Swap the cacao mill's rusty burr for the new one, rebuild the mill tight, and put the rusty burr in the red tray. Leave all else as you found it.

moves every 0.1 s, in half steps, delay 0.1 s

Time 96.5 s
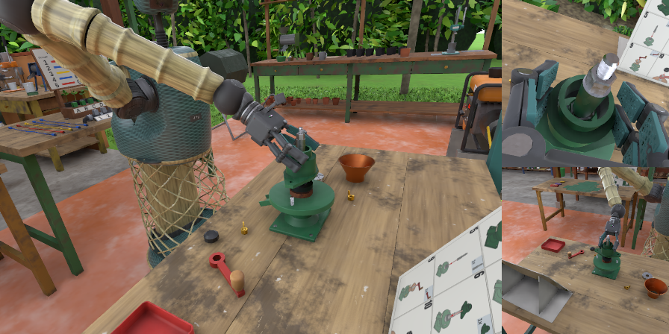C524 R528565408572558462453501412071e382475425

R499398502
R499398502e494422568
R501398503e497424572
R500404500e504428575
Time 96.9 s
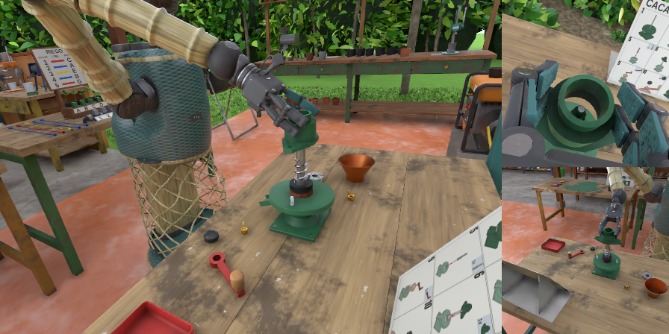C524 R528544408572558462453501412071e379458439

R502426486e510444562
R505452467e515468538
R509486440e523496509
R512514419e529520481
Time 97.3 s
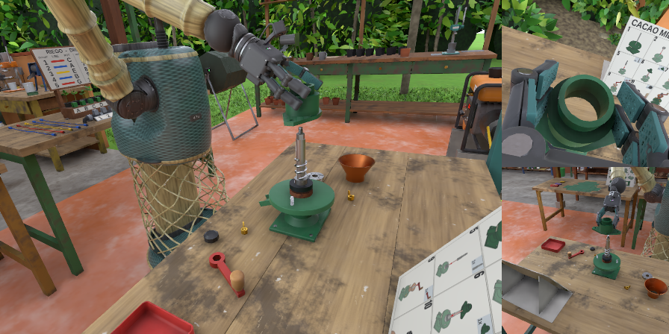C524 R529530403572557462453500412071e381446452

R514546411e533540458
R513570413e532556442
R509594426e519580423
R507606439e505598411
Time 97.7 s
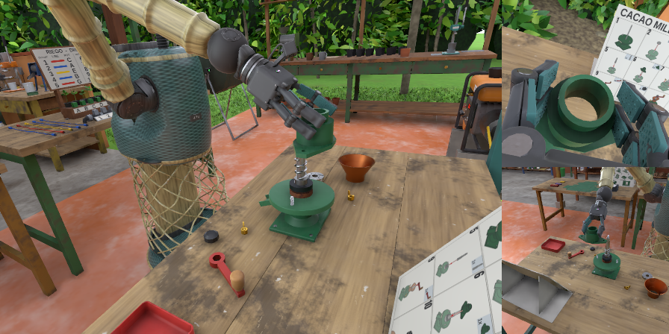C524 R532543384572557462453500412071e388453444

R506608445e500610411
R506610445e502610421
R505610447e507610430
R505608447e509606440
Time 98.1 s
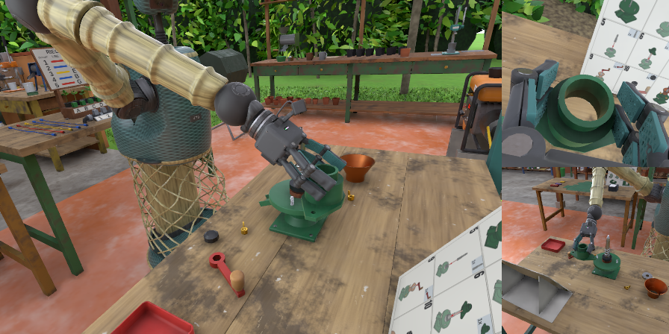C524 R534568371572558462453500412071e390475426

R505606447e512604448
R505600452
R504584464
R501562479
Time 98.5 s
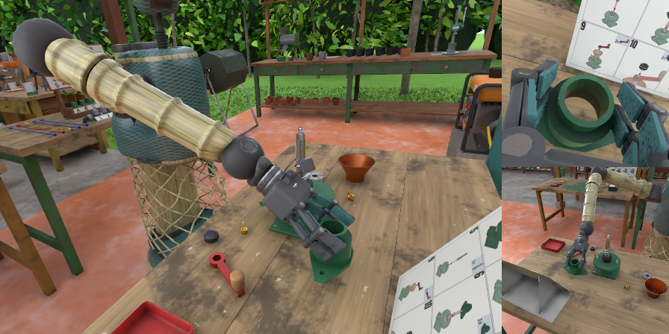C524 R536592359572558462453500412071e394497415

R500544491
R498530499
R498516504
hold
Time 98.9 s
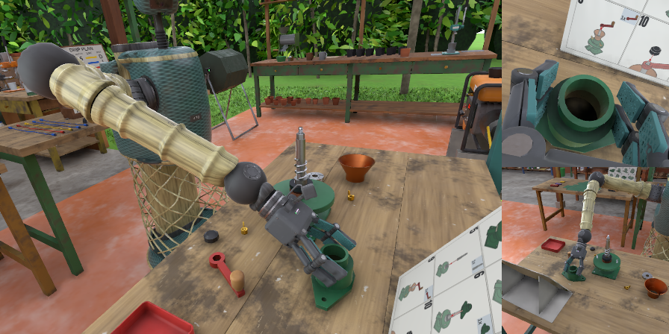C524 R536603357572558461453500412071e394509411

hold
hold
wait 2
R501498503500500500514
hold
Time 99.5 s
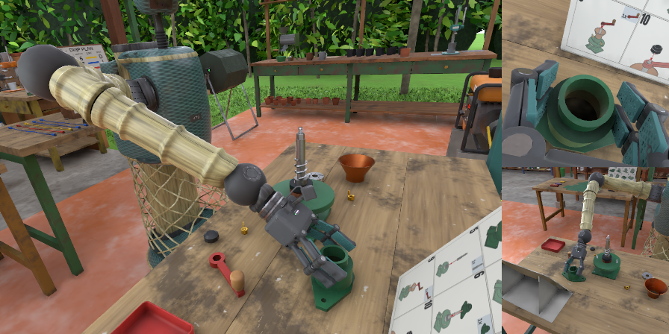C524 R536603357572557461453500412071e394510411

R499500502
hold
hold
hold
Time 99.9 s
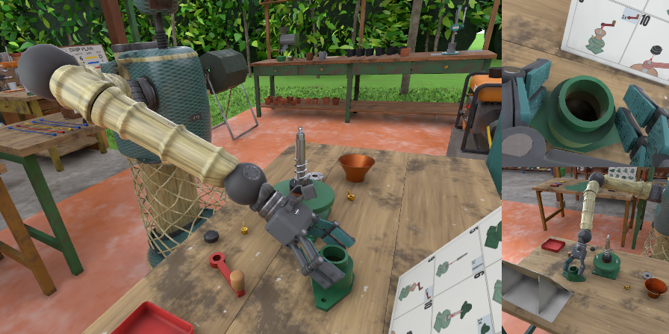C524 R536602357572557461453500412085e394510411

hold
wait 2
R500498504
hold
hold
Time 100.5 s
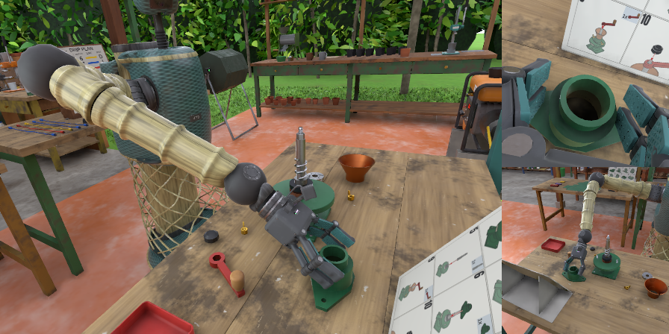C524 R536602357572557462453500412085e394510411

hold
R488486507
R473472516
R455458525
R446448534500500500460
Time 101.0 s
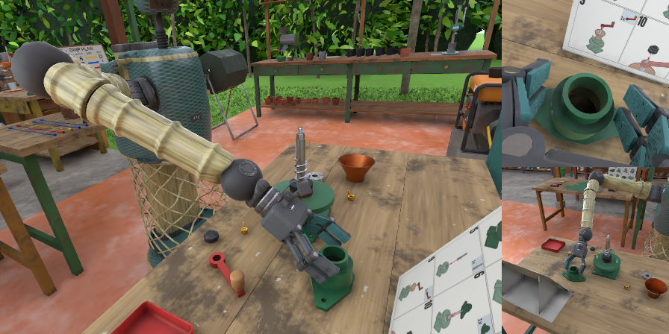C524 R533600359572557461453500412085e390508411

R442438543500500500460
R443430555500500500462e423450517
R441424563e423446521
R439422566e424442528
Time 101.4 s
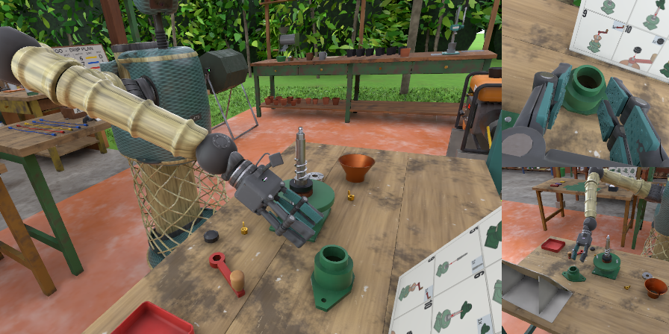C524 R520586368573557461452500412041e373499413

R443418568501502503500e427442532
R450418572e437444534
R470416577e458440537
R493416583e482436538
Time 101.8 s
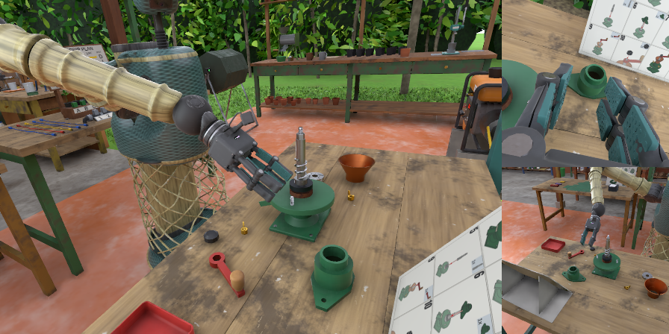C524 R508569383572557460452500413042e357488419

R518422588499502502500
R535434590
R539458585502502501500
R537478575e540474515
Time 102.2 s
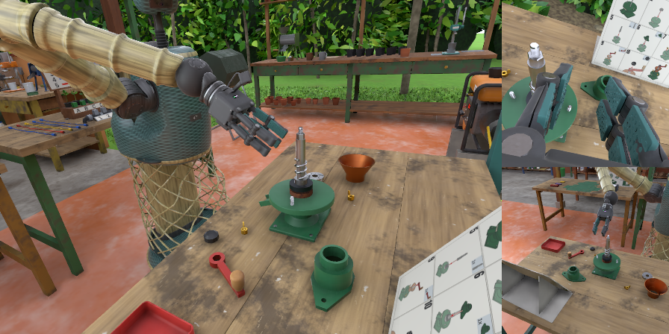C524 R510552402571557459451500413042e357475426

R528494558e533488505
R518500537e523494502
R510498520
hold
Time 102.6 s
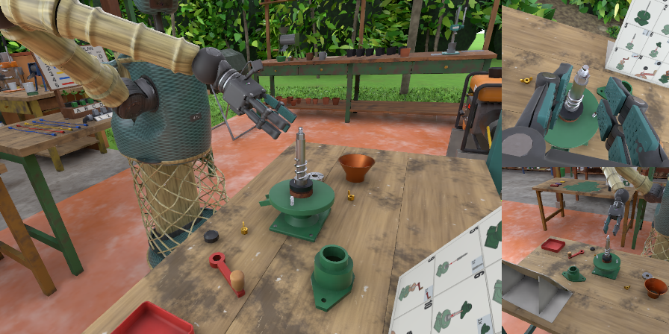C524 R516549414571558459450500413042e364471428

hold
hold
R512514493500498500500
R527530484500496500500
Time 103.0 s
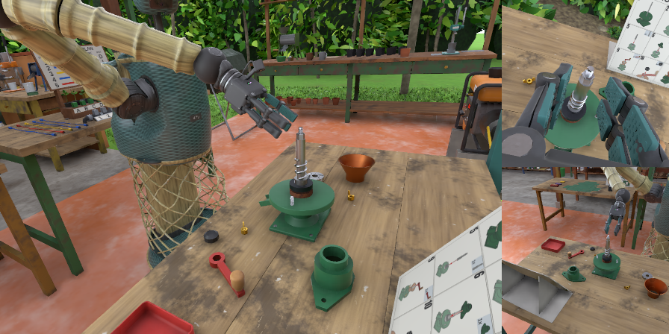C524 R517549415571557459450500413042e365471428

R537540478500496500500
R539538479
R533532482500498500500
R526526488
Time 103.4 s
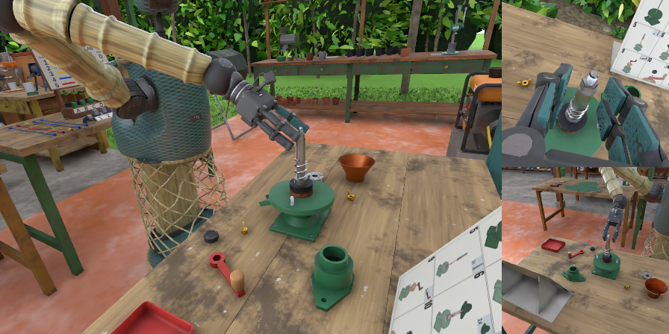C524 R524557411572558461452500412042e373474425

R514514493
hold
hold
R500500500498500499470
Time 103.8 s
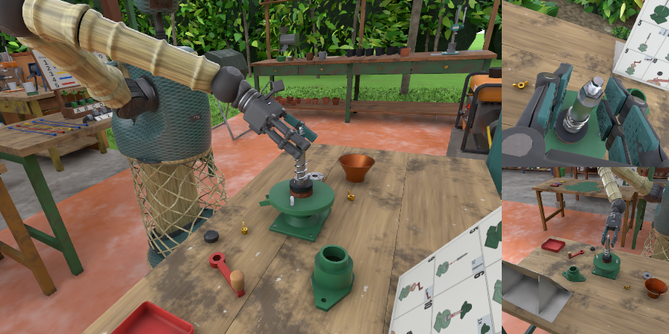C524 R527561409572558462453500412042e377476424

R502500501
hold
hold
hold
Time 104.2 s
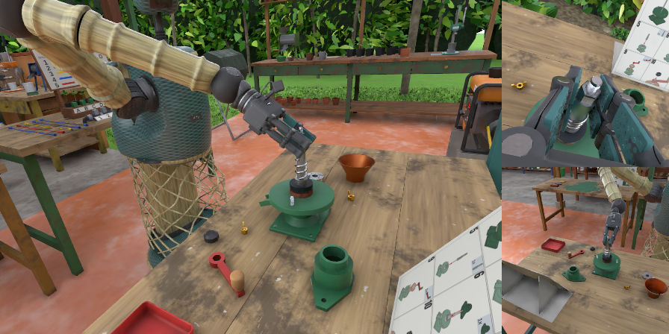C524 R527561409572557461453500412021e377477424

hold
R501480503e493492505
R501456503e490476515
R500428504e488456530
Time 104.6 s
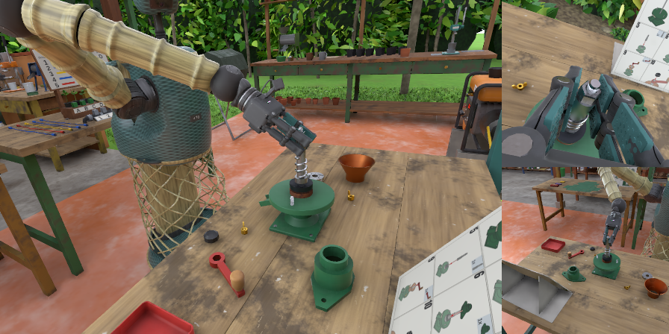C524 R527559409572557461453500412021e376476424

R500410504e486444538
R500404504e486442544
R500402504e485444546
R500402504e484450543
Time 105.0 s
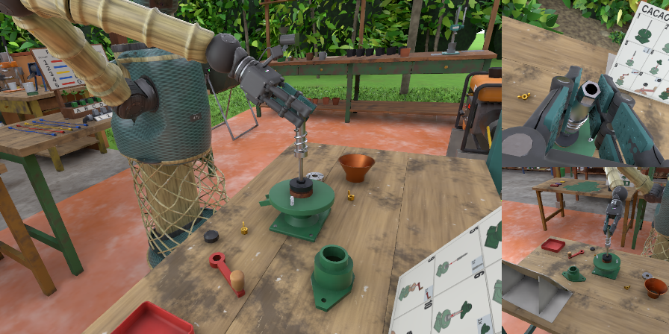C524 R527540409572557461453500412021e373465432

R500404504e485458537
R502418505e489470528
R506438510
R515474520
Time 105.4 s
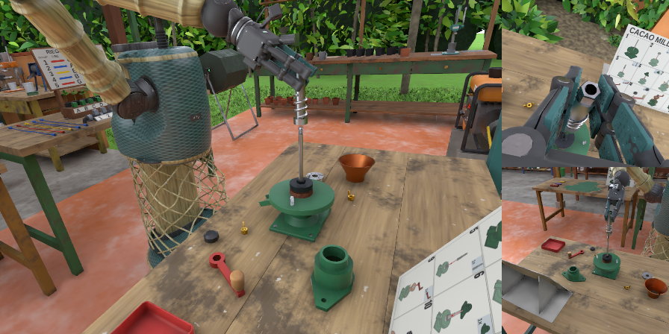C524 R528521410572557461453500412021e370456440

R521510530
R529548541e542500500
R536574546e553514487
R536596546e559528475
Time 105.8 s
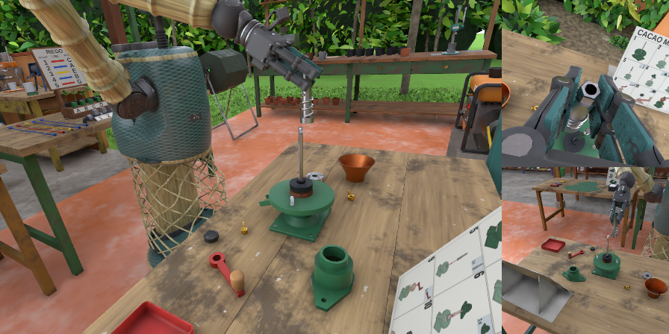C524 R533526417572557461453500412021e376454442

R532606544501500498500e558544466
R529610545e561554460
R530610543e564560460
R531610546e567564461
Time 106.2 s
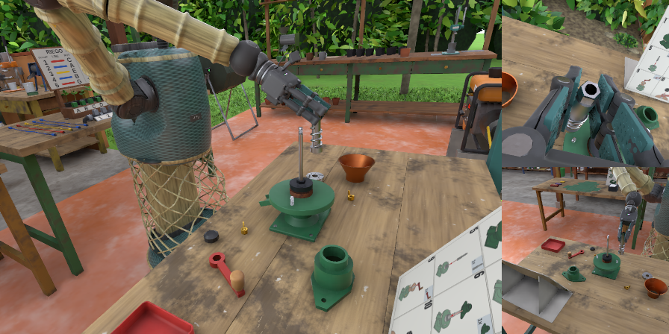C524 R540550426572557461452500412021e389463435

R530608543e567568466
R528606542e567568472
R526600539e564566477
R521580530
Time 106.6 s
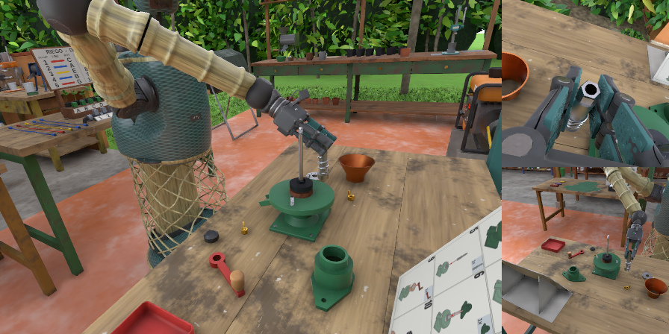C524 R547574436572557461453500412021e405478428

R513562519
R506546512
R500534504
R499518502
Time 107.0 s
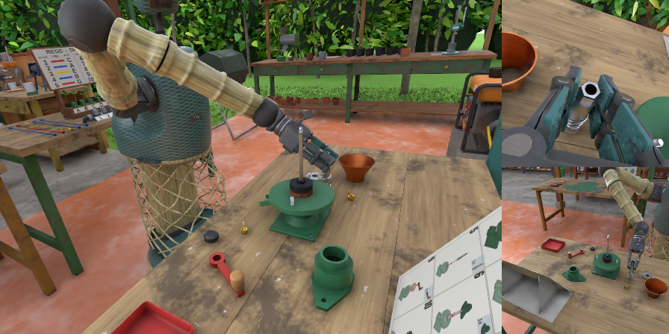C524 R550588439573557461453500412021e414487425

hold
hold
hold
R500500500501500498517
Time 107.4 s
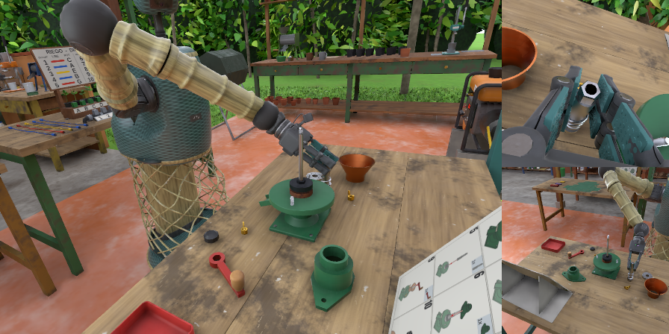C524 R550589439572557461453500412021e415489425

hold
hold
hold
hold
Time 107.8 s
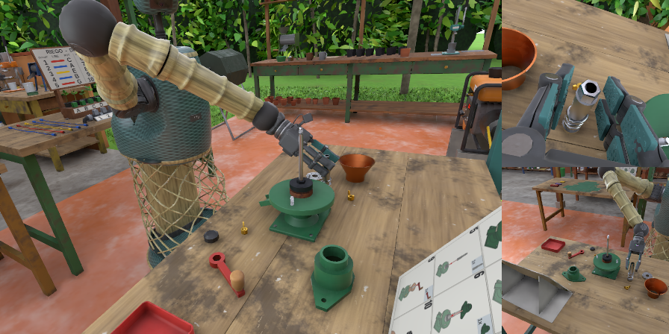C524 R550589439573556461453501412038e415490424

hold
R485486508
R470470517e471478501
R454454522e454468503
R443450522499500502534e443462504
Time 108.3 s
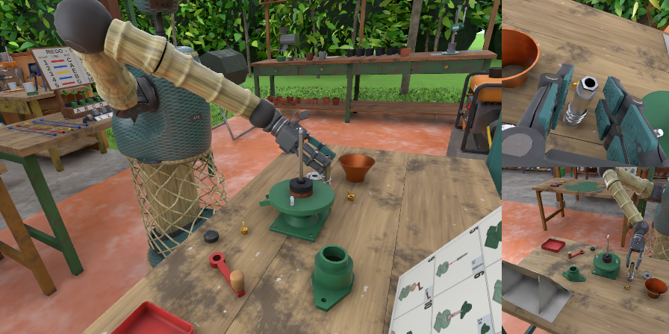C524 R546586441573556461453501412038e411487424

R432458498
R425472471
R421482438
R423484416e385504481
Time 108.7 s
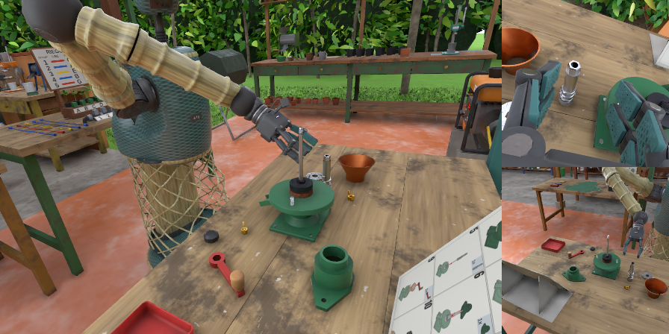C524 R532577441573557461453500412073e395481424

R438486406e399508485
R460488408501502503500e427504494
R479492428e458500500
R488494455e475498501
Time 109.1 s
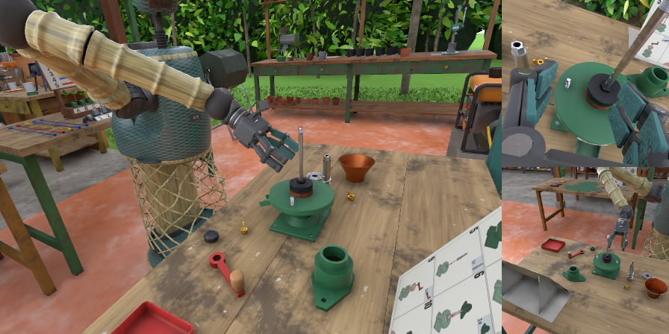C524 R518574421572557461453500412072e374482420

R493496477e488498501
Re497498501
hold
hold
